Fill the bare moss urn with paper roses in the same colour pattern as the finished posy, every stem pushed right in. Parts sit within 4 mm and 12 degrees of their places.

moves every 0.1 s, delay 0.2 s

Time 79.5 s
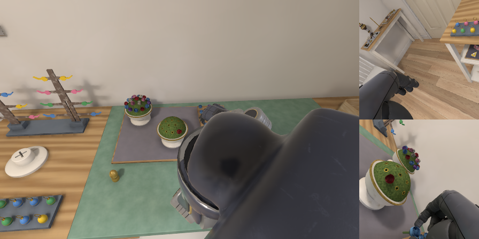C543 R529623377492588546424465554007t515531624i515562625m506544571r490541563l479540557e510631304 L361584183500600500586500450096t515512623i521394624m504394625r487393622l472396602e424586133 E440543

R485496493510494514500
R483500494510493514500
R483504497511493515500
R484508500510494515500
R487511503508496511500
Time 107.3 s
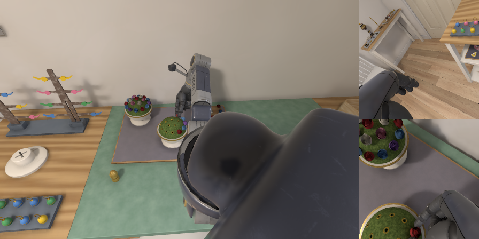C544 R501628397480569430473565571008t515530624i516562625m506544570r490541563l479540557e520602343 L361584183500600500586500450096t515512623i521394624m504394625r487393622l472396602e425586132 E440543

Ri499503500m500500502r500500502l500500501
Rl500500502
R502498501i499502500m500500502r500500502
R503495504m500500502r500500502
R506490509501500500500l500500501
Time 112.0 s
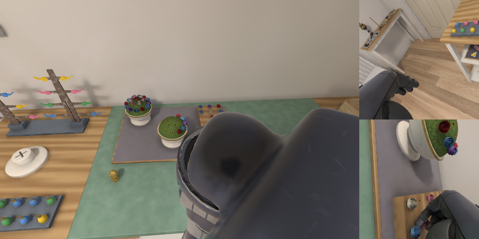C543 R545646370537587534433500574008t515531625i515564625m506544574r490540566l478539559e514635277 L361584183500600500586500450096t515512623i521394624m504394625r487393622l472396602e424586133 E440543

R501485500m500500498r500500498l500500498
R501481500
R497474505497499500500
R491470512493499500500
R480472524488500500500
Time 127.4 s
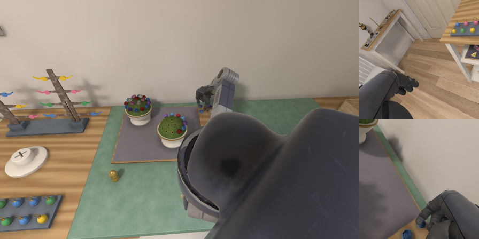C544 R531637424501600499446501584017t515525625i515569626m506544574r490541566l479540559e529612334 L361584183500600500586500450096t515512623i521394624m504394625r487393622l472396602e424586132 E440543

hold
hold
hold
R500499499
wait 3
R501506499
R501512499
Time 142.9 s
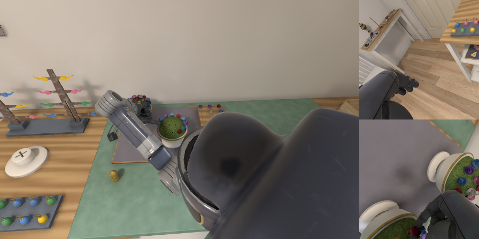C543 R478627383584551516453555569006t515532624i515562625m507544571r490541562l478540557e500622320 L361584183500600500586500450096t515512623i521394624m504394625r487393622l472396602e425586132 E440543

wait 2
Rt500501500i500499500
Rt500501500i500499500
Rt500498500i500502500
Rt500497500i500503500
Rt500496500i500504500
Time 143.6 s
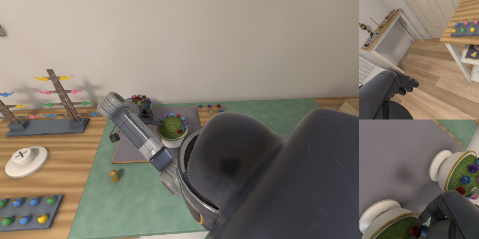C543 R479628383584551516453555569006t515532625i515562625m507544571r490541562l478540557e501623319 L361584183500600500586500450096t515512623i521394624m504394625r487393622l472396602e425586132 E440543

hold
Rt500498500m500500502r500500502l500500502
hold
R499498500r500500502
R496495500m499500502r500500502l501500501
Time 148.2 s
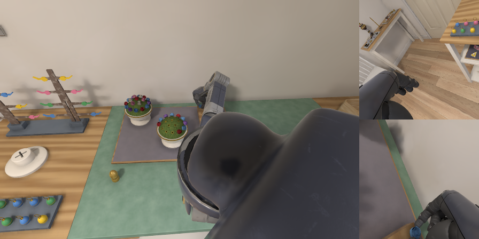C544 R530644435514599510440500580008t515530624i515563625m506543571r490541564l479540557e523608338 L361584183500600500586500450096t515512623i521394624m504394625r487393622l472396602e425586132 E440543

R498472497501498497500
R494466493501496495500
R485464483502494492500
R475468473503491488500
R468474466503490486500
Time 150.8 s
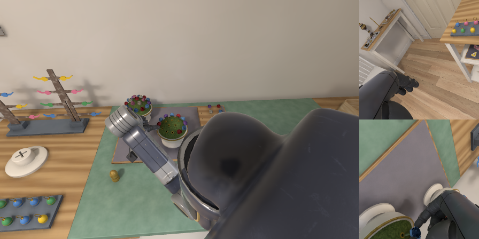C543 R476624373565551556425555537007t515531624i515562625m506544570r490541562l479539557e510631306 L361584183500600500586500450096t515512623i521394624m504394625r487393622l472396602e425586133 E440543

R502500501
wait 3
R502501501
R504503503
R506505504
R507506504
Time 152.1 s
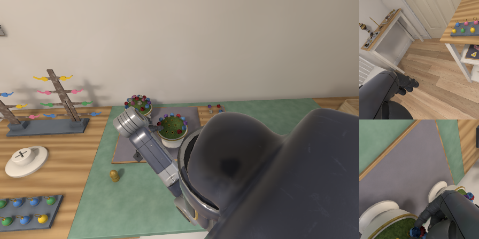C543 R480627375565551556425555537007t515531624i515562625m506544570r490541562l479539557e512632303 L361584183500600500586500450096t515512623i521394624m504394625r487393622l472396602e425586133 E440543

hold
hold
Rt500501500i500499500
Rt500501500i500499500
Rt500498500i500502500
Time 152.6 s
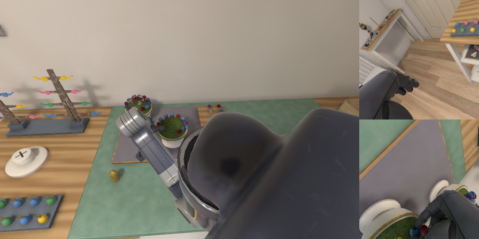C543 R482628376565551556425555537007t515531624i515562625m506544570r490541562l479539557e513632302 L361584183500600500586500450096t515512623i521394624m504394625r487393622l472396602e425586133 E440543

Rt500497500i500503500
Rt500496500i500504500
Rt500498500i499504500m500500501r500500501
Rt500499500m500500502r500500502l500500502
Rt500499500
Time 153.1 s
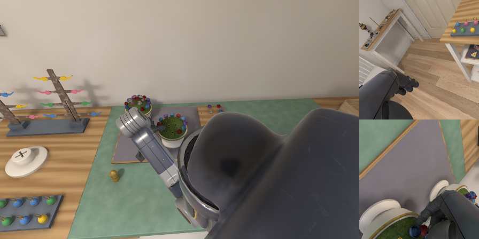C543 R482628376565551556425555537011t515528624i516564625m506543570r490541562l479539557e513632302 L361584183500600500586500450096t515512623i521394624m504394625r487393622l472396602e425586133 E440543

R499499499i500501500m500500502r500500502
R496496497m500500502r500500502l500500501
R492491494
R487485492500502501500
R492480499501507504500t501498500i500502500l501500501
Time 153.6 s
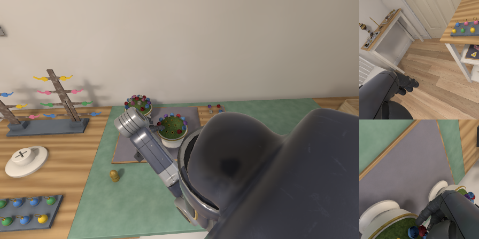C543 R481628375565551556425555537014t515526624i515567625m506543573r490540565l478539559e513632303 L361584183500600500586500450096t515512623i521394624m504394625r487393622l472396602e425586133 E440543

R506477512503512507500
R520479524503515509500t500498500
R527484530503516509500
R530489531504516509500e504493516
R531493531504516510500
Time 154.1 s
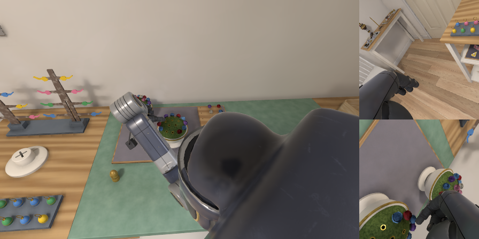C543 R481618379569555547427547550017t515525624i515569625m506543574r490541566l479539560e508628312 L361584183500600500586500450096t515512623i521394624m504394625r487393622l472396602e425586133 E440543

R532495531504516510500
R531496530504516509500
R531497530504516509500
R532498530503516509500
R532499530503516509500
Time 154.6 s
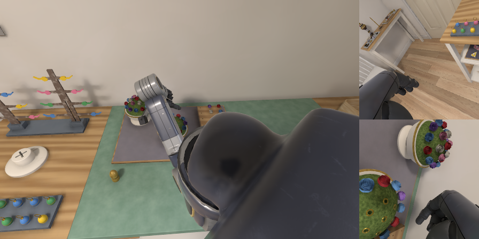C543 R499614396570566528442530575017t515524624i515569625m506543574r490541566l479539560e510624319 L361584183500600500586500450096t515512623i521394624m504394625r487393622l472396602e425586132 E440543

R532501530504516509500
R533503530505516509500
R532504530504516509500
R532505529504516509500
R532507529504516509500
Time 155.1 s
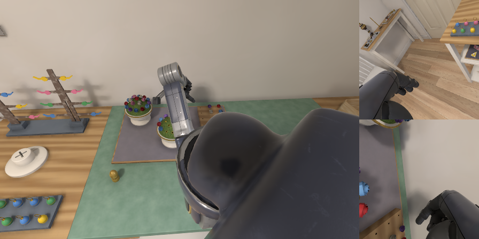C544 R516615412563576512464516592017t515524624i515569625m506543574r490541566l479539560e511620327 L361584183500600500586500450096t515512623i521394624m504394625r487393622l472396602e425586132 E440543

R532510528504516509500
R531512527504516510500
R530516526504516509500
R528520524504516509500
R525525521504516509500
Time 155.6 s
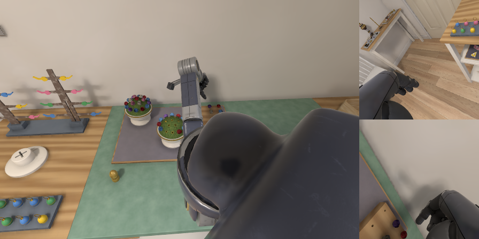C544 R532621427550586499492506599017t515524624i515569625m506543574r490541566l479539560e514613335 L361584183500600500586500450096t515512623i521394624m504394625r487393622l472396602e425586132 E440543

R520530517505515509500
R514530511504513507500
R507526504503509505500
R502517501502505503500
R501508499
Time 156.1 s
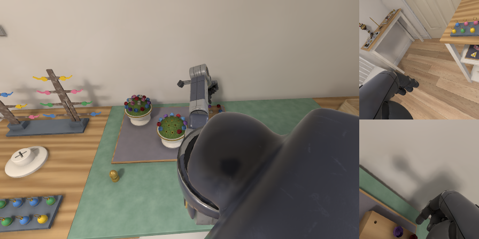C544 R542636436535593493519501598017t515524624i515569625m506543574r490541566l479539560e517608339 L361584183500600500586500450096t515512623i521394624m504394625r487393622l472396602e425586132 E440543

hold
hold
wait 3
R499499499
hold
R500499499
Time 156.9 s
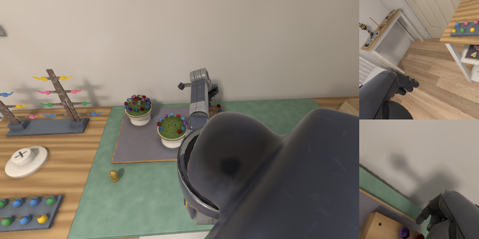C544 R543639436533594493521500598017t515524624i515569625m506543574r490541566l479539560e517609339 L361584183500600500586500450096t515512623i521394624m504394625r487393622l472396602e425586132 E440543

hold
hold
R501506499
R501513499
R501514499
R501511500
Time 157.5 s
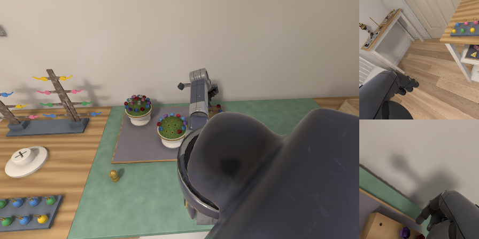C544 R542640436533594493521500598017t515524624i515569625m506543574r490541566l479539560e517609338 L361584183500600500586500450096t515512623i521394624m504394625r487393622l472396602e425586132 E440543

R501506499
hold
hold
Rt500504500i500496500
Ri500495500
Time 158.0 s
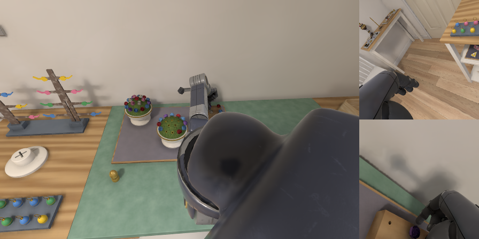C544 R543645436533594493521500598017t515524624i515569625m506543574r490541566l479539560e517610337 L361584183500600500586500450096t515512623i521394624m504394625r487393622l472396602e425586132 E440543

Rt500504500i500495500
Rt500504500i500495500
hold
Rt500503500
Rt500501500i500497499r500500499l500500499
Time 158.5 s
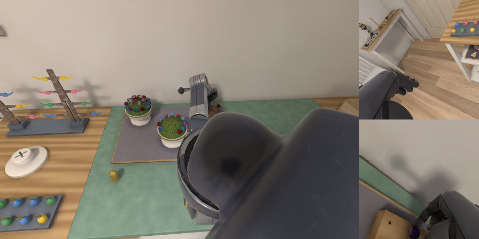C544 R543645436533594493521500598010t515529624i515564626m506543574r490541566l479539560e517610337 L361584183500600500586500450096t515512623i521394624m504394625r487393622l472396602e425586132 E440543

Rm500500498r500500498l500500498
Rt500502499i500496499m500500497r500500497
R500496499t500503499l500500498
R500490499m500500498
R501484500
R500479499r500500499
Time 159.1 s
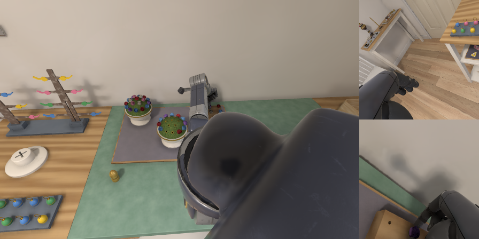C544 R542645436533594493521500598008t515530624i515562625m506544572r490540564l479539558e517610337 L361584183500600500586500450096t515512623i521394624m504394625r487393622l472396602e425586132 E440543

R498473496502500499500
R494469491504500498500
R486469481507500496500
R479470471509500495500
R474473465511501495500
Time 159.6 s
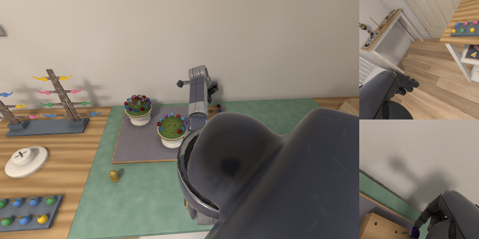C544 R541633434535594496521496598007t515530624i515561625m506544571r490540563l479539557e516610337 L361584183500600500586500450096t515512623i521394624m504394625r487393622l472396602e425586132 E440543

R472476462511501494500e494525469
R471481461511500494500
R470484461511500494500
R470486461511500494500
R469489460511500494500
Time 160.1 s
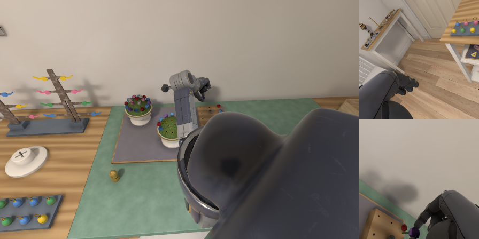C544 R529619419544589512520477595007t515530624i515561625m506544571r490540563l479539557e512623322 L361584183500600500586500450096t515512623i521394624m504394625r487393622l472396602e425586132 E440543

R469492460511500494500
R469494460511501494500
R468497459511501495500
R468500459511500494500
R468504460511500494500
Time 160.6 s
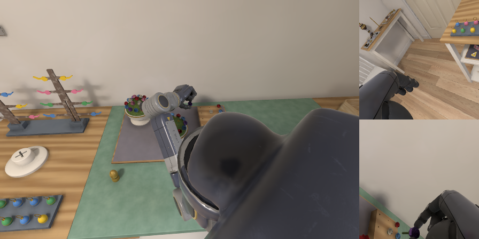C543 R511612397554578532516453587007t515530624i515561625m506544571r490540563l479539557e511632303 L361584183500600500586500450096t515512623i521394624m504394625r487393622l472396602e425586133 E440543

R468506460511500494500
R468510461511500494500
R469514462511500494500
R472518467510500494500
R477521473509501495500
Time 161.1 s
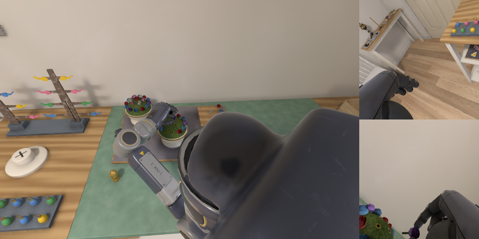C543 R494614376561563547510434575007t515530624i515561625m506544571r490540563l479539557e515635289 L361584183500600500586500450096t515512623i521394624m504394625r487393622l472396602e425586133 E440543

R487520487506501497500
R497515500503500498500
R502509505
R503504503500500500500
hold
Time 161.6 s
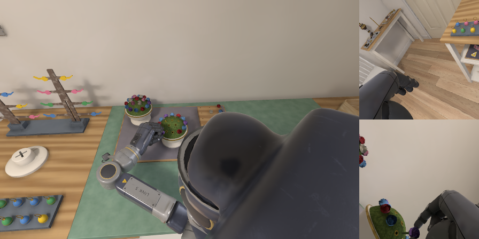C543 R484622365566551555505424565007t515530624i515561625m506544571r490540563l479539557e517635285 L361584183500600500586500450096t515512623i521394624m504394625r487393622l472396602e425586133 E440543

R501500500
hold
hold
hold
R502500501
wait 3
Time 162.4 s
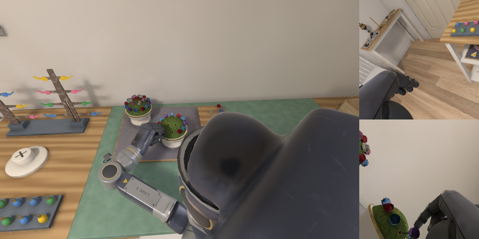C543 R484623366566551555504424565007t515530624i515561625m506544571r490540563l479539557e517635285 L361584183500600500586500450096t515512623i521394624m504394625r487393622l472396602e425586133 E440543

R501500502
R502501504
R503503505t501503500i500499500
R504506506
R505508508
R506508509i501497499
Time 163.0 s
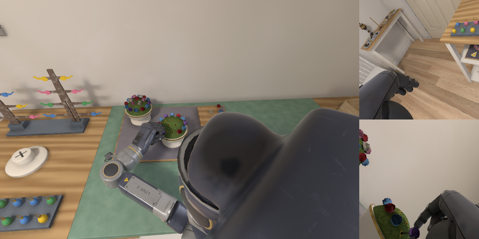C543 R485624368566551555505424565007t515531624i515561625m506544571r490540563l479539557e517635285 L361584183500600500586500450096t515512623i521394624m504394625r487393622l472396602e425586133 E440543

R505507508
R504505506
R503502503
hold
hold
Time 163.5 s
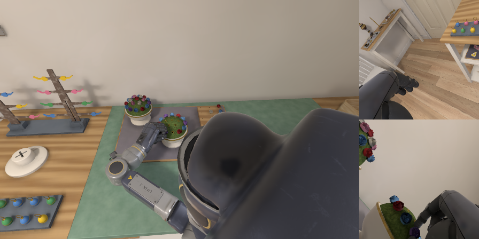C543 R487628371566551555505424565006t516531624i516561625m506544571r490540563l479539557e518635284 L361584183500600500586500450096t515512623i521394624m504394625r487393622l472396602e425586133 E440543

Ri500498500
Rt500501500i500499500
Rt500499500i500501500
Rt500498500i500502500
Rt500496500i500504500
hold
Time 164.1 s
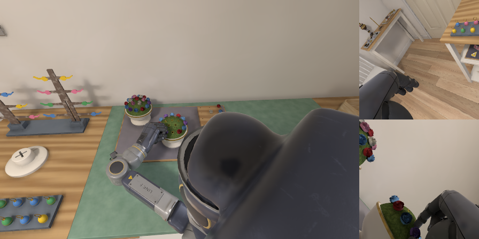C543 R487628371566551555504424565007t515531624i516561626m506544571r490540563l479539557e518635284 L361584183500600500586500450096t515512623i521394624m504394625r487393622l472396602e425586133 E440543

Rt500498500i500503500m500500501r500500501l500500501
Ri499502500m500500502r500500502l500500502
R500499499
R499497497i499501500m500500502r500500502
R498494494m500500502l500500501
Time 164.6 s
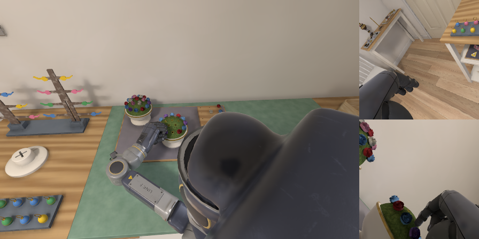C543 R487628371566551555504424565013t515527624i516565625m507544571r490540563l479539558e518635284 L361584183500600500586500450096t515512623i521394624m504394625r487393622l472396602e425586133 E440543

R497488490499500501500
R500484490498501502500t500497500i500503500
R513481503495502504500
R528480519492504506500t500498500r500500501
R538482529490505507500
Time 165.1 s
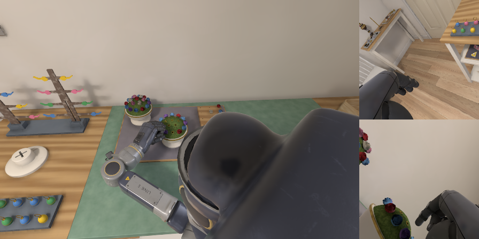C543 R486623368566552554506425566014t515526624i515567626m507543574r490540565l478539559e517635285 L361584183500600500586500450096t515512623i521394624m504394625r487393622l472396602e425586133 E440543

R541486533490505508500
R541491535490504508500
R541494535490504508500e493496525
R541497535490505508500e495494530
R541499535490505508500
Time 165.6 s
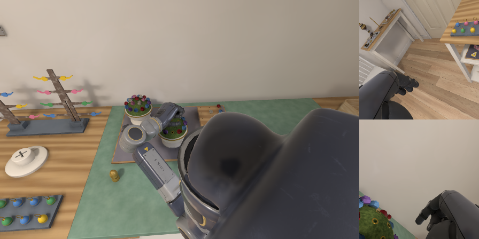C543 R504616381561569538521439577017t515524624i515569626m507544574r491540566l478539559e513634291 L361584183500600500586500450096t515512623i521394624m504394625r487393622l472396602e425586133 E440543

R541502536490504508500
R541505536490504508500
R541508535490505508500
R540510534489505508500
R539513534489504508500
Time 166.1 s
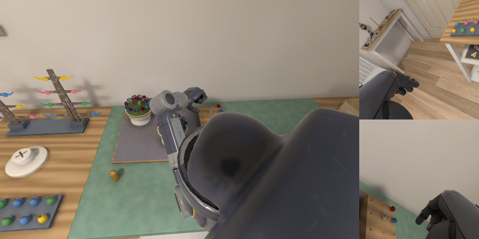C543 R523616398553582521534457584017t515524624i515569626m507544574r491540566l478539559e511630308 L361584183500600500586500450096t515512623i521394624m504394625r487393622l472396602e425586133 E440543

R539517534490504508500
R538521533490505508500
R536525531490505508500
R530529526491504507500
R523531521492504507500
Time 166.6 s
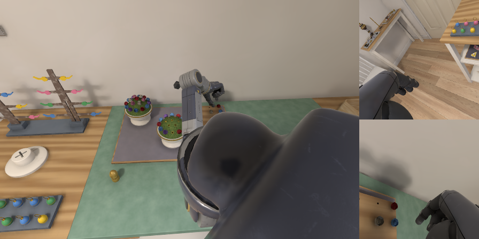C544 R544623415541591499546480586017t515524624i515569626m507544574r491540566l478539559e513619328 L361584183500600500586500450096t515512623i521394624m504394625r487393622l472396602e425586132 E440543

R514527512494503505500
R506521504497502502500
R502512500499501501500
hold
hold
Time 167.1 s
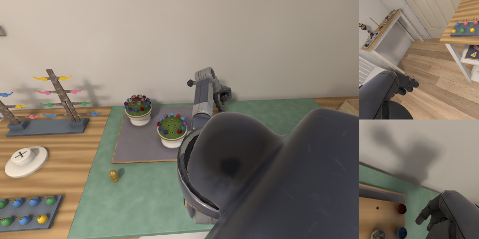C544 R555637426529594482554499584017t515524624i515569626m507544574r491540566l478539559e518610338 L361584183500600500586500450096t515512623i521394624m504394625r487393622l472396602e424586132 E440543

hold
hold
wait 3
R500506499
R500513499
R500514499
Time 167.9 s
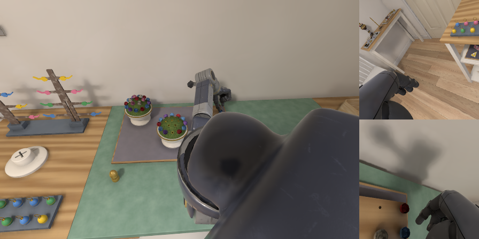C544 R556639426529594482554500584017t515524624i515569626m507544574r491540566l478539559e518610338 L361584183500600500586500450096t515512623i521394624m504394625r487393622l472396602e425586132 E440543

R500511499
R501506499
hold
hold
Rt500505500i500496500
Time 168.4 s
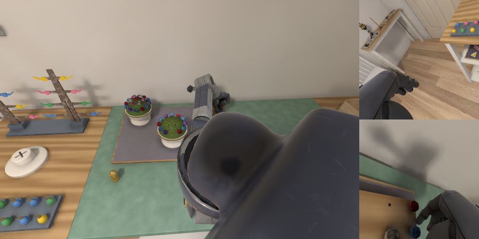C544 R556645426529594482554500584017t515524624i515569626m507544574r491540566l478539559e518611336 L361584183500600500586500450096t515512623i521394624m504394625r487393622l472396602e425586132 E440543

Rt500506500i500495500
Ri500495500
hold
Rt500503499i500497499m500500499r500500499l500500499
Ri500496499m500500498r500500498
R500498500m500500497r500500497l501500498
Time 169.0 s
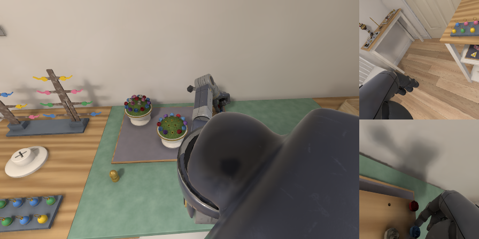C544 R556645426529594482554500584009t515530625i515564626m507544574r491540566l478539559e518611336 L361584183500600500586500450096t515512623i521394624m504394625r487393622l472396602e425586132 E440543

R500495500
R500490499
R501485499t500503500m500500499r499501499l500500499
R500479499
R499471496502500500500
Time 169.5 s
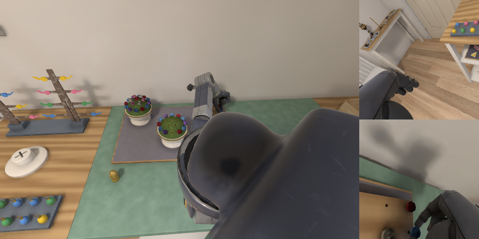C544 R555643425529594482554500584008t515530624i515562625m507544571r491540563l479539557e518611337 L361584183500600500586500450096t515512623i521394624m504394625r487393622l472396602e425586132 E440543

R495464492505500500500
R487464480509500500500
R479466468512500501500
R473472460514500501500
R470477457514500501500
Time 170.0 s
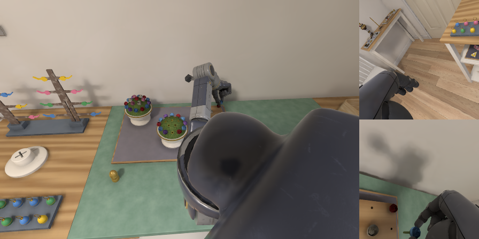C544 R551626420529595492554491584007t515531624i515562625m507544571r490541563l479539557e515613335 L361584183500600500586500450096t515512623i521394624m504394625r487393622l472396602e424586132 E440543

R469482456513500501500e494526461
R468486456513500501500e497523460
R467490456513500501500
R467492456514500501500
R466494456514501501500
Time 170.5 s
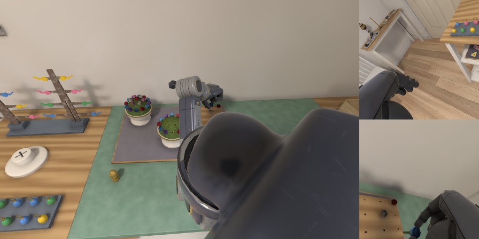C544 R534615398527595517554470579007t515531624i515562625m507544571r490541563l479539557e511627315 L361584183500600500586500450096t515512623i521394624m504394625r487393622l472396602e425586132 E440543

R465497456513501501500
R465500456513500501500
R465502457514500501500
R463506459514500501500
R462510462514500501500
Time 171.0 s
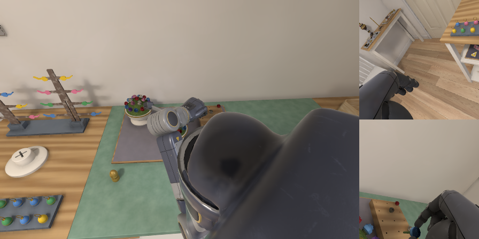C543 R515613376526587542554451568007t515531624i515562625m507544571r490541563l479539557e514635289 L361584183500600500586500450096t515512623i521394624m504394625r487393622l472396602e425586133 E440543

R464517470513500501500
R468523480512500501500
R479522496508500501500
R491517508504500501500
R498509509
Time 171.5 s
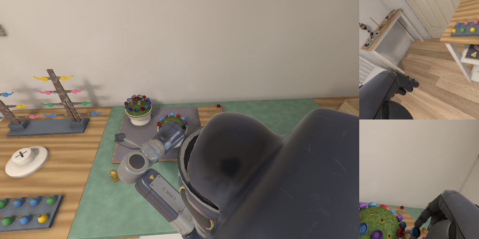C543 R496620361525575562555437554007t515531624i515562625m507544571r490541563l479539557e525634274 L361584183500600500586500450096t515512623i521394624m504394625r487393622l472396602e425586133 E440543

R501503503
hold
hold
hold
hold
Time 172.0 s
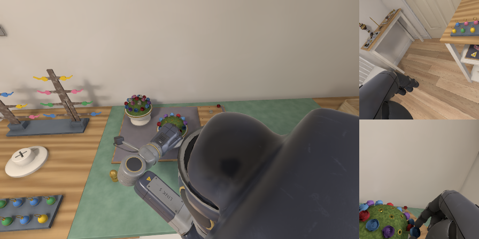C543 R495623363525574563555436553007t515531624i515562625m507544571r490541563l479539557e526634274 L361584183500600500586500450096t515512623i521394624m504394625r487393622l472396602e425586133 E440543

R501500501
R502500502
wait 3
R500502501
R500504503
R500505506
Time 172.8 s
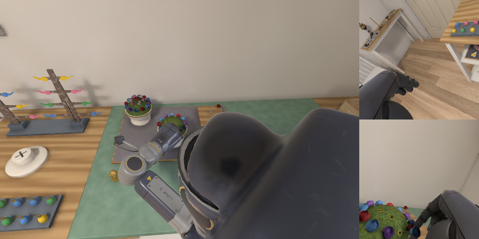C543 R495623364525574563555436553007t515531624i515562625m507544571r490541563l479539557e525634274 L361584183500600500586500450096t515512623i521394624m504394625r487393622l472396602e425586133 E440543

R501505508
R501506509
R501507509
R501506508
R501504507
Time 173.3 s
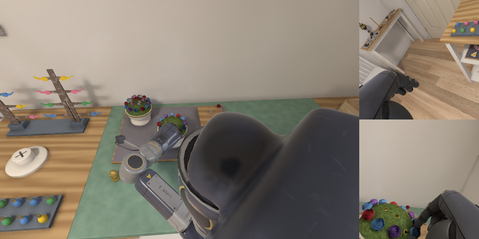C543 R495626367525574563555436553007t515531624i515562625m507544571r490541563l479539557e525634274 L361584183500600500586500450096t515512623i521394624m504394625r487393622l472396602e425586133 E440543

R501502504
hold
hold
Ri500499500
Rt501500500i500499500
